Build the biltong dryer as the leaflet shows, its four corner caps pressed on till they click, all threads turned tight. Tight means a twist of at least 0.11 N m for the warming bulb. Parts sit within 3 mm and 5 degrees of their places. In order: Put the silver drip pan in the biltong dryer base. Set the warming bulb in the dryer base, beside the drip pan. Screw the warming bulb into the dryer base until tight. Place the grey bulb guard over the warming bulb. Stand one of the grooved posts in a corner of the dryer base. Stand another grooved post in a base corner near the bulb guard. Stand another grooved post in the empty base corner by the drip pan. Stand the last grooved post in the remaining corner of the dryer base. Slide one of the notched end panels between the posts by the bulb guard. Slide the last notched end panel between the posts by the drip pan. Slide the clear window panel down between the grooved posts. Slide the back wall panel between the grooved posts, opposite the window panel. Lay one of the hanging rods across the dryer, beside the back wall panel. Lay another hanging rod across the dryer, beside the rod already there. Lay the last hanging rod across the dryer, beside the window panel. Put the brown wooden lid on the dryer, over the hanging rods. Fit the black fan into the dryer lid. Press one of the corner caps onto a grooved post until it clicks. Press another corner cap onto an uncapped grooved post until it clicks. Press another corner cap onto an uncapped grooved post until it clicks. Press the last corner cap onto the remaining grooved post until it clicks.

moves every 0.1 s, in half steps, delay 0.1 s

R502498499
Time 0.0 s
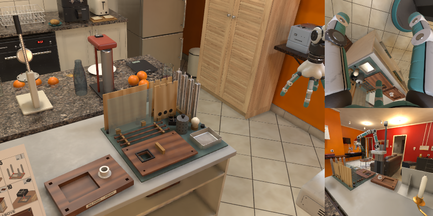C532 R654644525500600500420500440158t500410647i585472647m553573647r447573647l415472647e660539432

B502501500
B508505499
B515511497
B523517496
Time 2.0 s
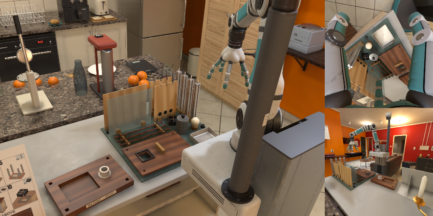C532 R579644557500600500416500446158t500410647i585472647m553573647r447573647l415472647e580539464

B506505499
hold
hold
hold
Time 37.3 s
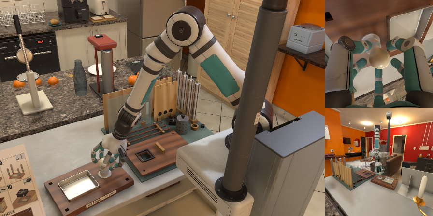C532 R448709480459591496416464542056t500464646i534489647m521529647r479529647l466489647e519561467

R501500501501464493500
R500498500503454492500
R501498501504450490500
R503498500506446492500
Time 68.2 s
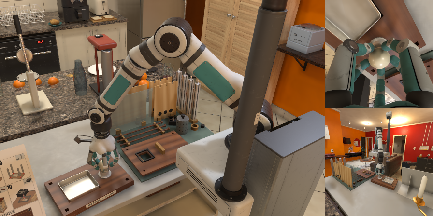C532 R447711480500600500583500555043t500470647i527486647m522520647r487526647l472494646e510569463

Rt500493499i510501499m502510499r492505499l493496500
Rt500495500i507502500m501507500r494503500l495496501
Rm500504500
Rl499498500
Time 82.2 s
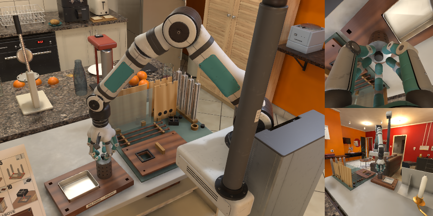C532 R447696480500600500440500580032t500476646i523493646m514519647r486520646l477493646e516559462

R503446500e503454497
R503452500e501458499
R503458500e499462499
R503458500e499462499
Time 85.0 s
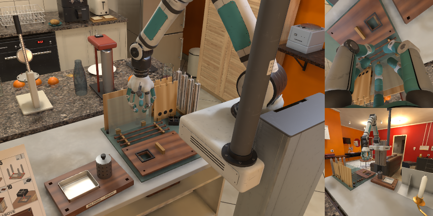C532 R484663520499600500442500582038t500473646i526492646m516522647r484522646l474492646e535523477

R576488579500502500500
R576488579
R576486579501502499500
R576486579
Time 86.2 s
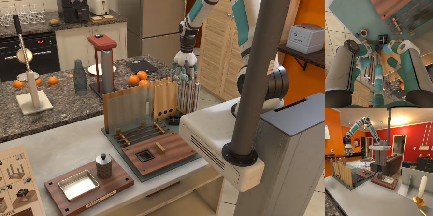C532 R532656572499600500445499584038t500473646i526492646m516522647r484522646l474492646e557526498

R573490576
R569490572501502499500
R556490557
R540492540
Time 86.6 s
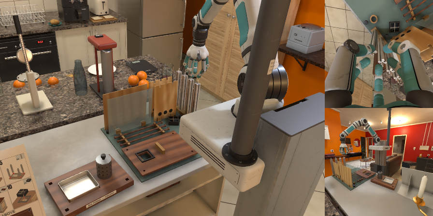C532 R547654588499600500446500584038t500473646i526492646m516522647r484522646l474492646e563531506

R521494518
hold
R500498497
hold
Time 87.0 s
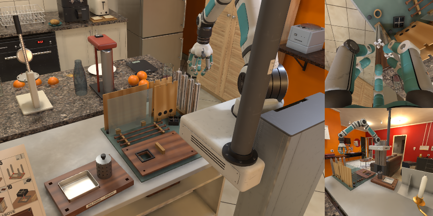C532 R551654592500600500446500584038t500473646i526492646m516522647r484522646l474492646e565533509

hold
hold
hold
R500498497
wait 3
R500522497
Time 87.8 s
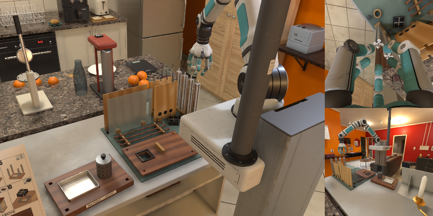C532 R551654592500600500446500584038t500473646i526492646m516522647r484522646l474492646e565533509

R500546497
R500564497
R500568497500498500500
R501560496
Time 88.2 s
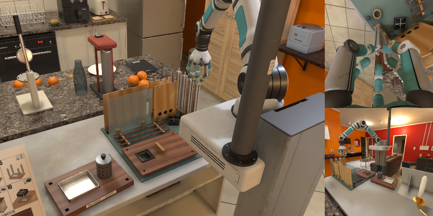C532 R551664592500600500446500584038t500473646i526492646m516522647r484522646l474492646e564537512

R501546496500500500500
R503524497
hold
hold
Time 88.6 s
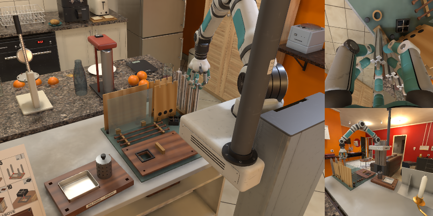C532 R551673592500600500446500584038t500473646i526492646m516522647r484522646l474492646e564542516

Rt500501500i499500500m499499500r501499500l501500500
Rt500504500i496501500m497496500r503497500l504501500
hold
Rt500504500i496501500m497496500r503496500l504501500
Rt500504500i496501500m497496500r503496500l504502500
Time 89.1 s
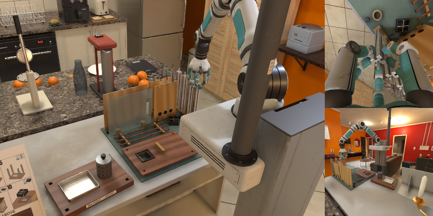C532 R551673592500600500446500584031t500477646i523492646m514519647r486519646l477492646e564542516

Rt500504500i496501500m497496500r503496500l504502500
Rt500504500i496502500m497495499r503496500l504502500
Rt500499500i496502500m500499499r500499500l504501500
Ri496502500m500500499l501500500
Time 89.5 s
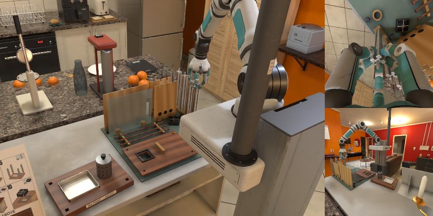C532 R551673592500600500446500584025t500479647i519494647m512516647r489516647l481494647e564542516

Rt500506497i494502497m495493496r504494496l506502497
Rt500515493i484505490m488484490r511484490l516505490
Rt500521489i475508482m483476482r517477482l526508482
Rt500521487i473508480m485475481r516476481l528509480
Rt500522487i474506482m489477483r512477483l527508481
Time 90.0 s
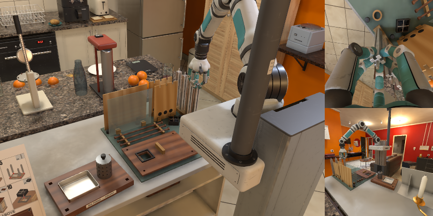C532 R551673592500600500446500584018t500480646i517496646m507514645r493514645l483495646e564542516

Rr511478484l526506483
Rr510478484
Rm490477483l526505482
hold
hold
Ri474505483m491476484r509477485
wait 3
R500472497t500523486i474505482m492476484r508478484l527505482
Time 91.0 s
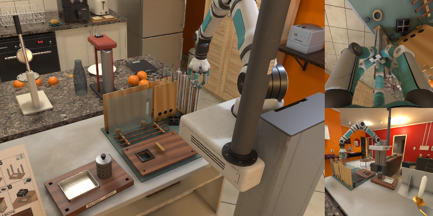C532 R551673592500600500446500584017t500480646i516496645m507513645r493513645l483496645e564542517

R500448497
R493438493501496501500
R483446486500492500500m493476484r507478485
R468460476500488500500
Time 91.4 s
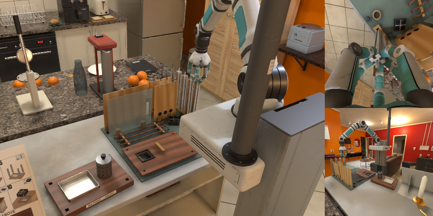C532 R550663591500600500444500583017t500479647i516496645m507512645r493512645l483495645e564538513

R452472466500484500500m494477485r506478486l527505482
R435480449500480500500
R422484439500478500500
R418488432500476500500t500524485i473505482m495477485r505479487
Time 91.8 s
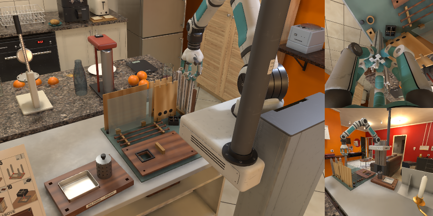C532 R538658583500600500434500575017t500479647i516495645m507512645r493512645l483495645e560532507

R417490431499474501500
R417494431499474501500
R417496431499476501500
R418496429500476500500m496477486r504479488
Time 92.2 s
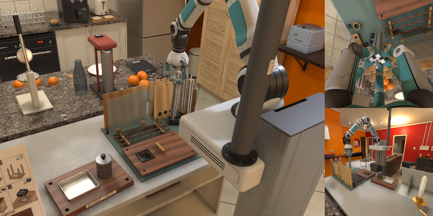C532 R519657568500600500421500561017t500479647i516495645m507512645r493512645l483495645e553527499

R418496429500474500500
R420496431499474501500
R418498432499474501500r503479488l527504482
R418498432499474501500
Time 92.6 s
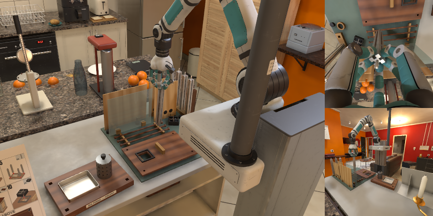C532 R501657553500600500411500545017t500479647i516495645m507512645r493512645l483495645e545525492

R420498431499476501500t500525484i473505481m497477486r502479488
R421498429499476501500
R420500431500474500500m498477486
R420500431500474500500
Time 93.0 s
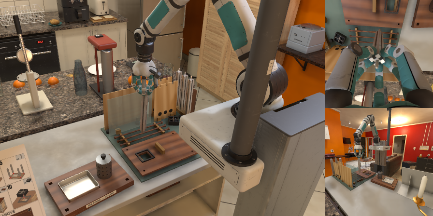C532 R483657538500600500404500528017t500479647i516495645m507512645r492512645l483495645e537525486

R420500431499476501500
R422500431499476501500i473504481m499477487r501479489
R421500432499474501500
R420500431499474501500
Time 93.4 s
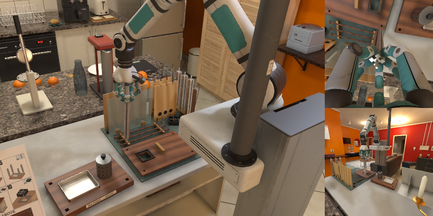C532 R464658523501600500400501509017t500479647i516495645m507512645r492512645l483495645e529528480

R420502431500474503500
R420500431500474503500t500526483i473504482m500477488r500480490
R421500429499476501500
R421500429500476500500
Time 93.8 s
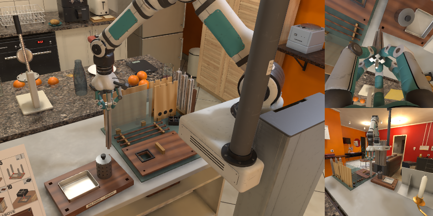C532 R446659508500600500401500489017t500479647i516495645m508512645r492512645l483495645e520532474

R422502431500474500500
R420504431499474501500
R420504431499476501500m500478488r499480490l528503481
R421504429500476503500
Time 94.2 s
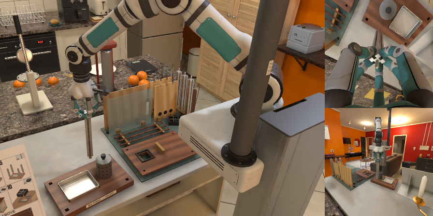C532 R428660493501600500404501471017t500479647i516495645m508512645r492512645l483495645e510539468

R422504431500474503500
R422504431499474501500i473503482l527503483
R422506431500476500500
R425510431501476501500
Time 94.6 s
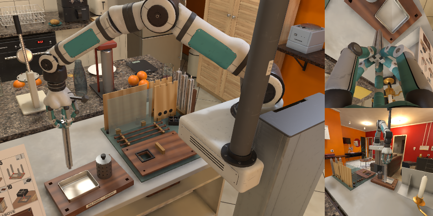C532 R410662478501600500412501453017t500479647i516495645m508512645r492512645l483494645e501550462

R431514433500476503500r499481491l529503481
R446512446499482501500
R465508462499488501500
R484502482499492501500t500527482m501479489l528502482
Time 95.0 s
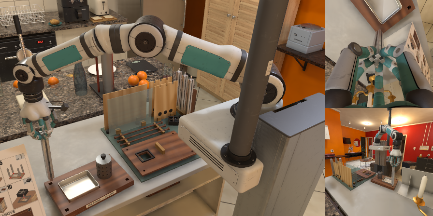C532 R396665465501600500420501441017t500479647i516495645m508512645r492512645l483494646e492566455

hold
R506496500
hold
Ri473502483
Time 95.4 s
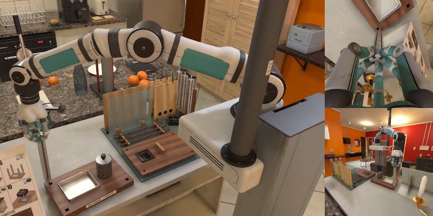C532 R394665464501600499421500438017t500479646i516495645m508512645r492512645l483494646e491570455

hold
hold
R506496500
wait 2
Ri472502482m501480490r499482492l528501482
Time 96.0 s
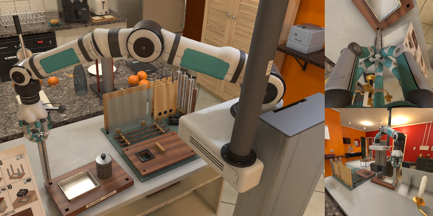C532 R394666464501600499421500438017t500479646i516495646m508512645r492512645l483494646e491569455

hold
R506498500
R508502503i473501482
R510504504
R510502504
R510502504
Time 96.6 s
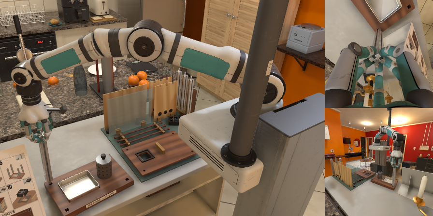C532 R395667465501600499421500438017t500479647i516495646m508512645r492512645l483494646e491569455

R508506503
R507508501
R503508500
R503506500l528500482
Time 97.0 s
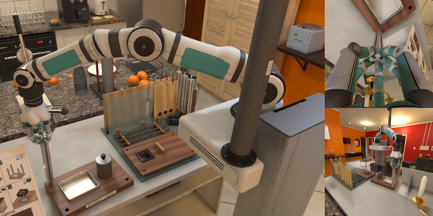C532 R396669465501600499421500438017t500479647i516494646m508512645r492512645l483494646e491569455

R503506497
R503506497503500500500
R501504496504500499500
R500502494
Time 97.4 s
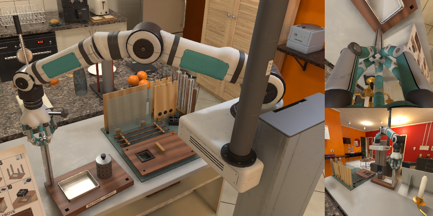C532 R396671465501600501421501438017t500479647i516494646m508512645r492512645l483494646e491571455

R499502493501500499500
R500504494503500497500
R500506494
R500504494501498499500i474501483
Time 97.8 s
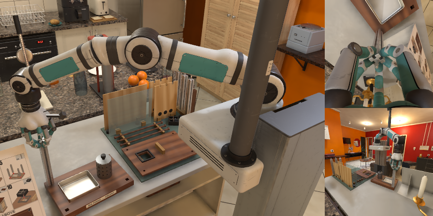C532 R395672464503600502421503439017t500479647i516494646m508512645r492512645l483494646e490575454

R503504497
R504496501500500500500
R506498503
hold
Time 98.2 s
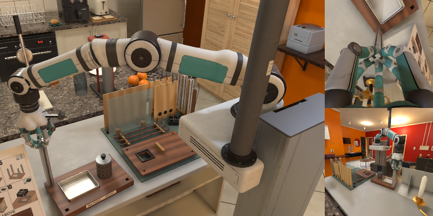C532 R394672464503600503422504438017t500479646i516494646m508512645r492512645l483494646e489577454

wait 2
R504498499
R506500500t500522486i479504487m498485492r501487493l522503486
Rt500509496i491500496m500494498r500495498l509500496
Rt500499500i500499500m501500500r499500500l500499500
